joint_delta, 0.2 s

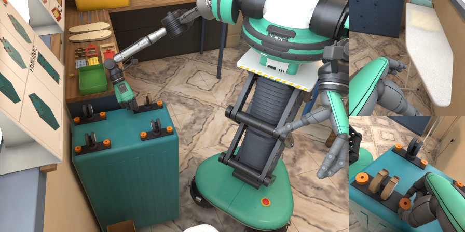R joints -5 54 5 61 97 -83 -91, 289 -501 730, -21 12 -97, 51 86 -1, 10, tips 16 28 124, 15 63 125, 7 44 70, -10 40 62, -20 39 56. L joints 70 65 -57 135 -136 97 -34, 484 211 1109, 59 -40 -70, -36 -91 21, 96, tips 15 12 123, 21 -106 124, 4 -106 125, -13 -107 122, -28 -104 102. Torso joints 297. Base. Camera 944 231 1568, -58 -45 -68, -60 80 -2

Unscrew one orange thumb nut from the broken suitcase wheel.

R688498328410396355275490t499510498i502489497m500500497r500500497l500500499 B500500500
